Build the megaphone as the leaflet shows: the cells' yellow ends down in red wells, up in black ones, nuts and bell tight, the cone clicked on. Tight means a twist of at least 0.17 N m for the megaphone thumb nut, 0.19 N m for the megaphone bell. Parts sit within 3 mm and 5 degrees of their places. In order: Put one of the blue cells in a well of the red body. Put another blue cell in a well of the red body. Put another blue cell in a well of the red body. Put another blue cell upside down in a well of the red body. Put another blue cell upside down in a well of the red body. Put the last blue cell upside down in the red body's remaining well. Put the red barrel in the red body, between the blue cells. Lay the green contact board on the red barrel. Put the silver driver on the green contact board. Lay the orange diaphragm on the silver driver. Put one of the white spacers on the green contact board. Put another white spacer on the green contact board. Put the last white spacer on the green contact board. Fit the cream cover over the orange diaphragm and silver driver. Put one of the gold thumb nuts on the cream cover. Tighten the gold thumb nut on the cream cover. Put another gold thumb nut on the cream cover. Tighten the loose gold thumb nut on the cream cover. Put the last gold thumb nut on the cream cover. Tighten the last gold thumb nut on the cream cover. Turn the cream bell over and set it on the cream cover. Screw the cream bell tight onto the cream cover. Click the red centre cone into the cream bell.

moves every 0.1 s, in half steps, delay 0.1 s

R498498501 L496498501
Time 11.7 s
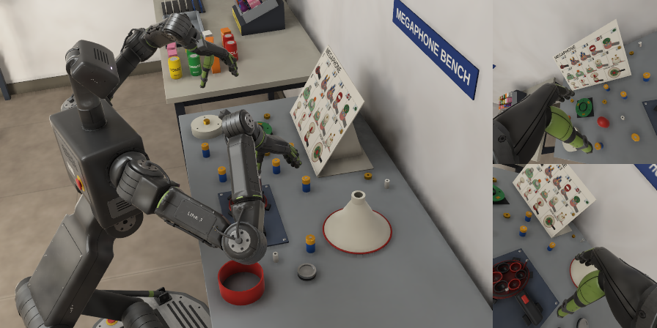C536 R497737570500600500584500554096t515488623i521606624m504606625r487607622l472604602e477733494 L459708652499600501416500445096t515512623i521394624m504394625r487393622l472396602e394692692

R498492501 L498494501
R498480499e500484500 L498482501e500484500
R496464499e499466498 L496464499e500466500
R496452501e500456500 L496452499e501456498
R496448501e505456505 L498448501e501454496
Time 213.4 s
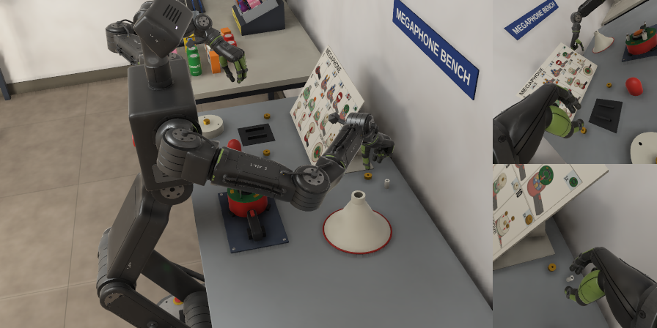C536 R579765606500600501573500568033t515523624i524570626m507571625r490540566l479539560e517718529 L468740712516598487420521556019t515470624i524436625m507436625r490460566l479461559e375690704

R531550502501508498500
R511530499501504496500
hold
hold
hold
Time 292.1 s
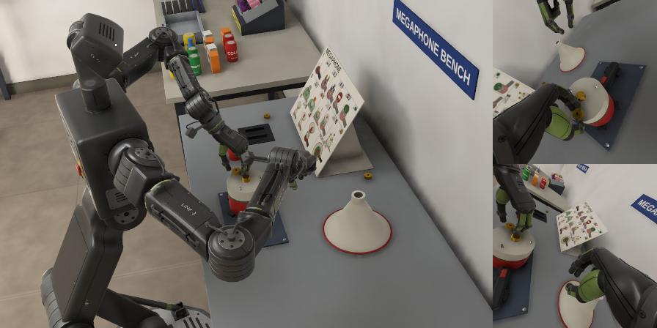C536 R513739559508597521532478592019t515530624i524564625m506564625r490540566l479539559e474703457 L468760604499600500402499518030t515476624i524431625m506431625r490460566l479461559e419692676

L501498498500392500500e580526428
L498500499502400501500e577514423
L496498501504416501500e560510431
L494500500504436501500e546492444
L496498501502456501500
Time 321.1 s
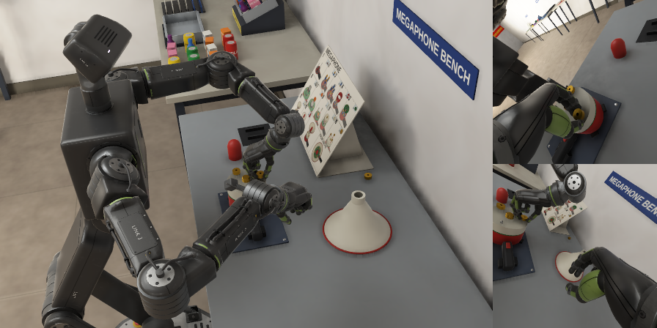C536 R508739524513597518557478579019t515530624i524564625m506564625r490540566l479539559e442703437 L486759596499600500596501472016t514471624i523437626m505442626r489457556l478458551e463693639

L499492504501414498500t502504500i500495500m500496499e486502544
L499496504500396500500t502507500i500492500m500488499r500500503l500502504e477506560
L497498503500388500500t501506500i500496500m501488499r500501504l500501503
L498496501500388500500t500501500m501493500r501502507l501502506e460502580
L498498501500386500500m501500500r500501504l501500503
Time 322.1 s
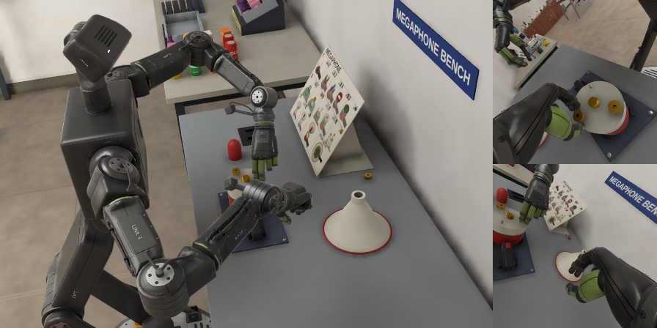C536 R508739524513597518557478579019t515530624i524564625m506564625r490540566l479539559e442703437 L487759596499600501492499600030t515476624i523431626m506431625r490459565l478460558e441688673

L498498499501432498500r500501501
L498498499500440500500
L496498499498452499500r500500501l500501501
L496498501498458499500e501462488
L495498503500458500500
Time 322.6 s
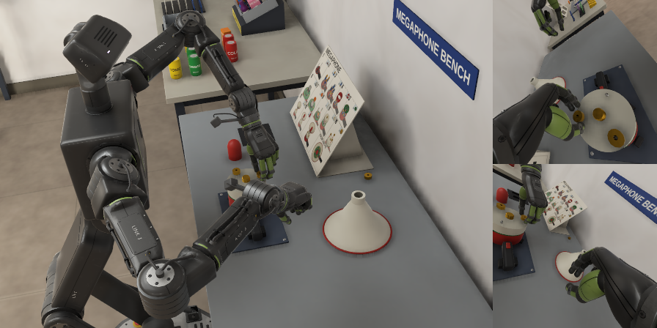C536 R508739524513597518557478579019t515530624i524564625m506564625r490540566l479539559e442703437 L487759596500600501443499582030t515476624i523431626m506431625r490460566l479461560e439672671

L498498501500452500500
L499498502500444500500
L499498502500440500500
L499498502500432500500
L499498502500414500500e535530470
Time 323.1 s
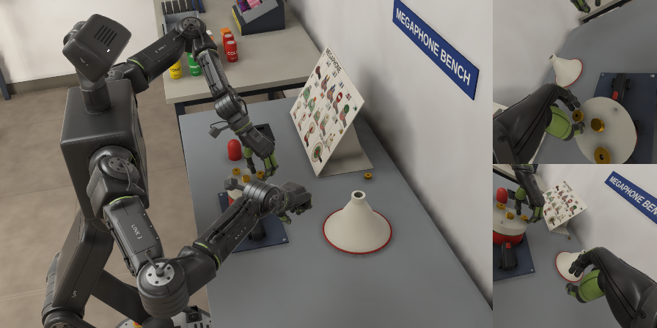C536 R508739524513597518557478579019t515530624i524564625m506564625r490540566l479539559e442703437 L487759596499600500409499542030t515476624i523431626m506431625r490460566l479461560e440681673

L500498500500398500500
L500498500501390498500e566522427
L498498501502392501500
L498498501502404501500e554520423
L496500501502422501500
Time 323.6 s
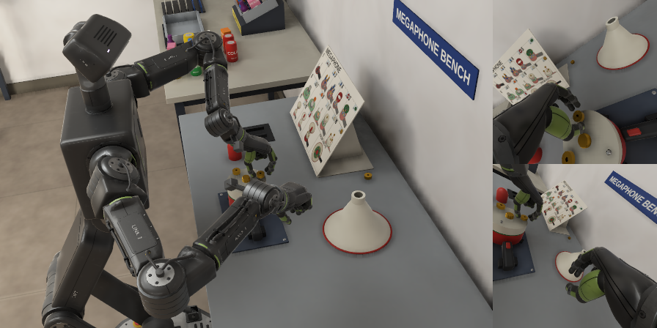C536 R508739524513597518557478579019t515530624i524564625m506564625r490540566l479539559e442703437 L487758597500600500413500450030t515476624i523431626m506431625r490460566l479461560e454687657

L496500501502442501500
L495500503501464502500
L497498503501482502500
hold
L498498501500500500500
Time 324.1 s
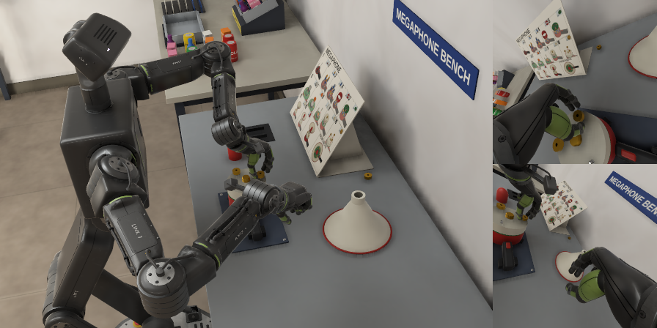C536 R508739524513597518557478579019t515530624i524564625m506564625r490540566l479539559e442702437 L487758597500600501433500426030t515476624i523431626m506431625r490460566l479461560e458690650

hold
L498500501t500495500i500506500m500505500
L499504502
L499506504t500495500i500506500m500505500
L499504504501500498500t500501500i500506500m500505500e501498496
Lt500501500i500506500m500505500e502496494
Li500507500m500505500
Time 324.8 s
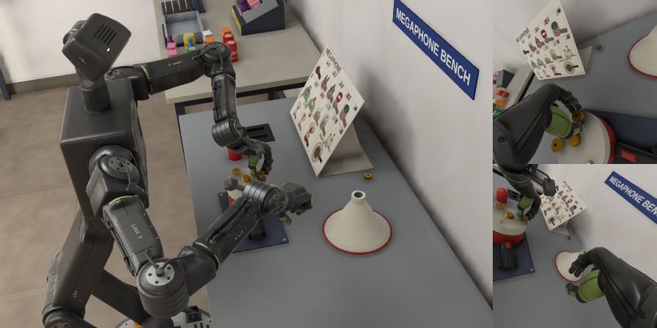C536 R508739524513597518557478579019t515530624i524564625m506564625r490540566l479539559e442703437 L487760597500600501433501426020t515474625i524439626m506438625r490460566l479461560e458690650

L498496501500506500500t500497499i500502499m500500499
L496498501500526500500t501487497i499506498m500504498r500500498l500499499
L496498501500550500500t502478494i498510496m500508496r500500497l501500497
L498498501500574500500t502472491i497514495m499512495r500500497l501500497e469478554
L498498501498590499500t502472490i497515494r500500497l501499497
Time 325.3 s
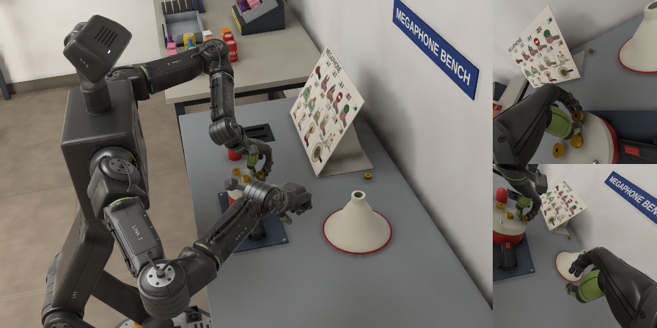C536 R508739524513597518557478579019t515530624i524564625m506564625r490540566l479539559e442703437 L487760597500600501416501446016t516471624i524441626m506440625r490460564l479461558e454687657

L498498501498604499500r500500497l501499497e442476577
L497498503500610500500r500500497
L497498503500606500500r500500497l500500498
L497498503500598500500r500499497l500500498e457466536
L498498501498578499500
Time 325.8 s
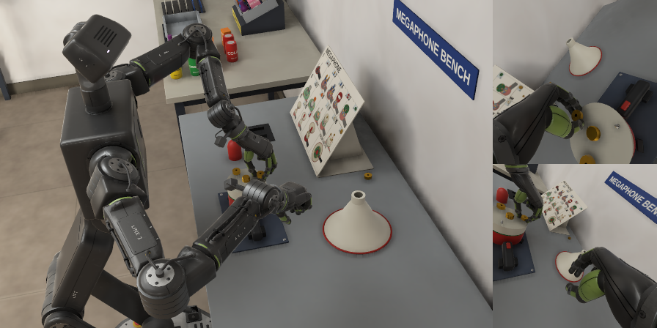C536 R508739524513597518557478579019t515530624i524564625m506564625r490540566l479539559e442703437 L487760596499600501407499537015t516470624i524441626m505440625r490460560l479460554e440680673

L498498501498556499500t501474490m500512494r500499498l500499498
L497498503498546499500
L498498501498544499500
L499498502500540500500t501474490r499499499l500499499
L501498502500536500500e507488489
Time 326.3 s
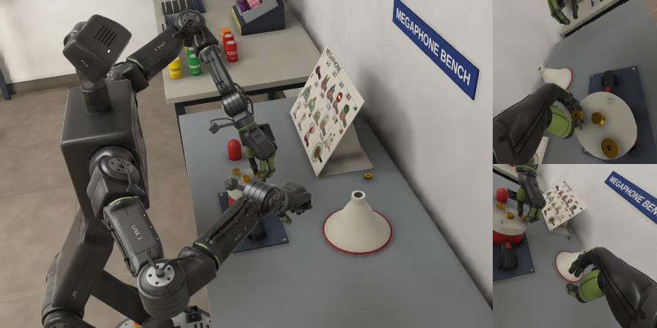C536 R508739524513597518557478579019t515530624i524564625m506564625r490540566l479539559e442703437 L487760596499600501438499578015t516470624i524441626m505440625r490459557l479459552e440669669

L501498502501534498500e497540518
L499496504499534498500
L499496504500536500500
L499498502500548500500r500499499
L499498502500566500500
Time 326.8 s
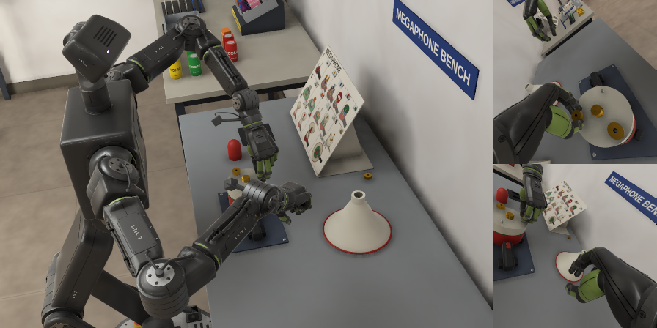C536 R508739524513597518557478579019t515530624i524564625m506564625r490540566l479539559e442703437 L486760596499600501467499595015t516470624i524441626m505440625r490458556l478458551e440682673

L499496502500576500500e523554485
L499498502500590500500
L499498502500604500500e556534441
L499498502500612500500
L499498502500616500500e560512415
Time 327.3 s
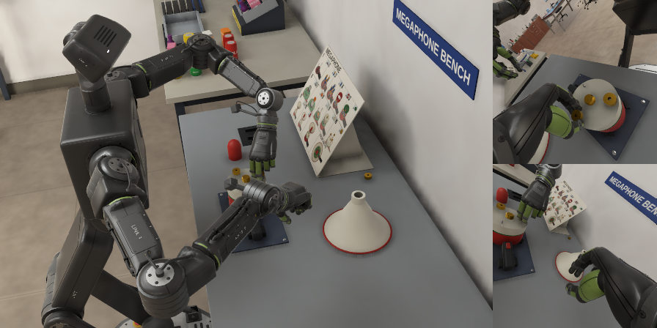C536 R508739524513597518557478579019t515530624i524564625m506564625r490540566l479539559e442703437 L486760596500600500547500588015t516470624i524441626m505440625r490457556l478458551e450693663

L499496502500616500500
L500496500500614500500e547502409
L500498500502614501500t500474490m500512495
L500498500502616499500e532490422
L498496499502608499500
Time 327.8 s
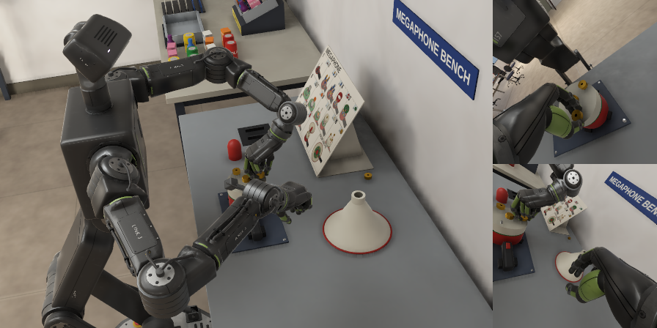C536 R508739524513598518557478579019t515530624i524564625m506564625r490540566l479539559e442703437 L486760597499600499600501501015t516470624i524441626m506440625r490457556l478458551e462693641

L498496499502598499500e515486452
L498498499502578501500
L498498501500558500500
L498496501501534498500
hold
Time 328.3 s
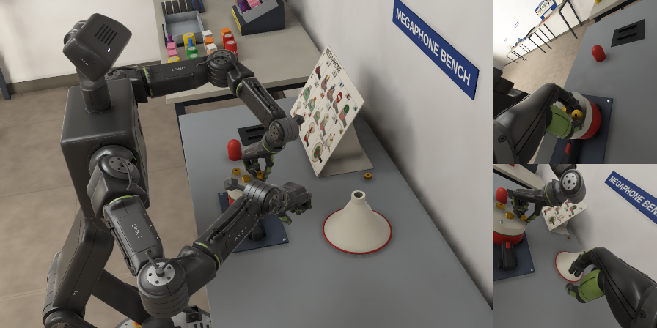C536 R508739524513597518557478579019t515530624i524564625m506564625r490540566l479539559e442703437 L487760597499600500575501434015t515470624i524441626m506439625r490457556l478458551e464690635

hold
L496496499501494498500t500478492i497513495m500511495
L496494499501484498500t500491497i499506498m500505498
Re502504501 L498492499500462500500t500501500i500499500m500499500e499502504
L496490499500440500500t501502500i500497500m499497500e497506512
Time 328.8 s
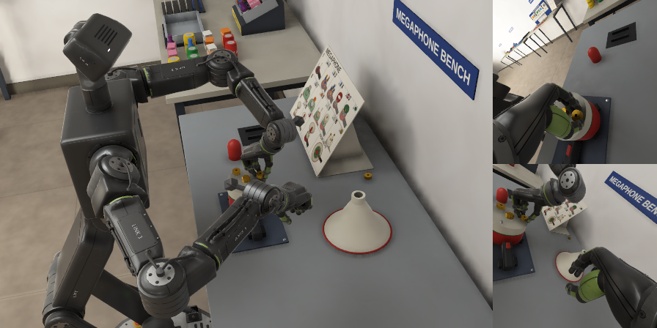C536 R508739524513597518557478579019t515530624i524564625m506564625r490540566l479539559e442703437 L487760597500600500579501439016t515471624i524441626m506439625r490457556l478458551e464690635

L496490499500416500500t501504500i500495500m500496500e493508525
L498494501500398500500t500507500i500490499m500493499r500501504l500501503e488516544
L499498504500390500500t500505500i499491499m500495500
L497502503500388500500t500501500i499495499m500497500r500503504l501502506e472510571
L497498503500388500500i499500500r500501505l500501503
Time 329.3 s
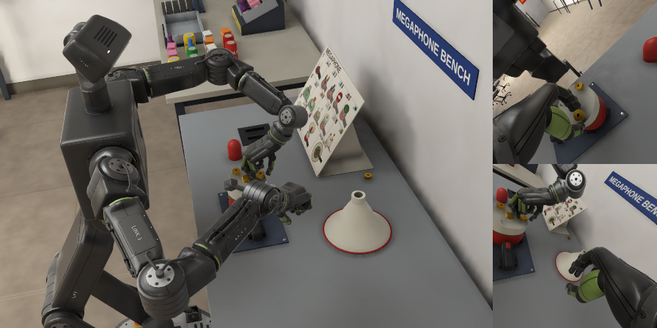C536 R508739524513597518557478579019t515530624i524564625m506564625r490540566l479539559e442703437 L487759596500600500598500522032t515478624i524429625m506431625r490458559l478459554e459693649

L498498501498390499500t500498500i500502500r500501505l500500503e454496585
L498498501499388498500r500500504l500500502
L498498501500390500500
L497500503500390500500r500500502e442480569
L497500503499394498500r500500501l501500501e445460556
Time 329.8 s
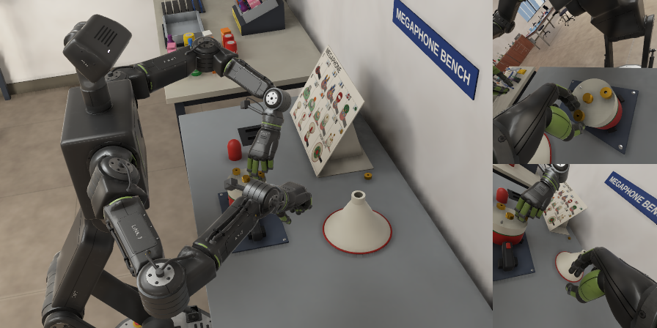C536 R508739524513597518557478579019t515530624i524564625m506564625r490540566l479539559e442703437 L487759596499600501530499595030t515476624i523431625m506431625r490460565l478460558e445690669

L498498501499410498500
L496500501498426499500
L498496499501434498500l500501501e495424488
L498498499501444498500e506408469
L498498499498458499500
